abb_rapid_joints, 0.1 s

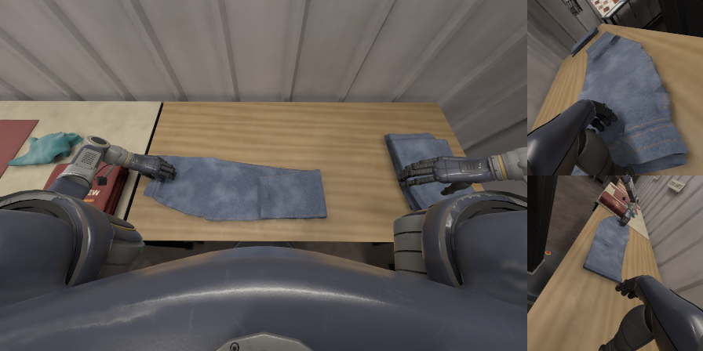R joints 104 93 -108 82 133 -81 -107, 274 -481 1042, 0 0 -100, 27 96 0, 96, tips 15 -12 123, 21 106 124, 4 107 126, -12 107 122, -28 105 102. L joints 67 58 -89 35 104 -87 -128, 396 440 837, 1 -5 -100, 1 100 -5, 77, tips 15 0 124, 21 -91 125, 4 -91 125, -12 -87 121, -27 -84 111. Torso joints 699. Base. Head 0 66. Camera 91 -1 1537, 41 0 -91, 0 -100 0
T_ROB_R: MoveAbsJ [104.3,93.3,-108.4,81.7,133.2,-80.8,-107.4], vmax, fine, tool0;
T_ROB_R: g_MoveTo 96.0;
T_ROB_R: Set_thumb [15.3,-12.3,123.0];
T_ROB_R: Set_index [21.1,106.0,124.1];
T_ROB_R: Set_middle [3.7,106.6,125.6];
T_ROB_R: Set_ring [-12.4,107.2,121.7];
T_ROB_R: Set_little [-27.6,104.7,101.8];
T_ROB_L: MoveAbsJ [67.4,57.7,-88.6,35.0,103.7,-87.0,-127.6], vmax, fine, tool0;
T_ROB_L: g_MoveTo 76.7;
T_ROB_L: Set_thumb [14.8,0.3,123.8];
T_ROB_L: Set_index [21.4,-91.3,125.3];
T_ROB_L: Set_middle [4.1,-91.5,124.9];
T_ROB_L: Set_ring [-12.4,-87.3,121.3];
T_ROB_L: Set_little [-26.9,-83.6,110.7];
Set_torso [699.3];
Set_base [0.0,0.0,0.0];
Set_head [0.1,65.9];

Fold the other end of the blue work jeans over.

T_ROB_R: MoveAbsJ [104.3,93.3,-108.4,81.8,133.2,-80.8,-107.3], vmax, fine, tool0;
T_ROB_R: Set_thumb [15.0,-11.7,123.3];
T_ROB_R: Set_index [21.0,106.6,124.6];
T_ROB_R: Set_middle [4.0,106.4,125.9];
T_ROB_R: Set_ring [-12.4,107.2,121.1];
T_ROB_R: Set_little [-27.6,104.8,101.7];
T_ROB_L: MoveAbsJ [67.3,57.2,-88.5,34.7,103.7,-87.0,-127.8], vmax, fine, tool0;
T_ROB_L: g_MoveTo 64.6;
T_ROB_L: Set_thumb [14.8,-7.7,123.8];
T_ROB_L: Set_index [21.4,-86.3,125.3];
T_ROB_L: Set_middle [4.1,-86.5,124.9];
T_ROB_L: Set_ring [-12.4,-82.4,121.3];
T_ROB_L: Set_little [-27.9,-86.0,109.0];
Set_base [0.0,-0.1,0.0];
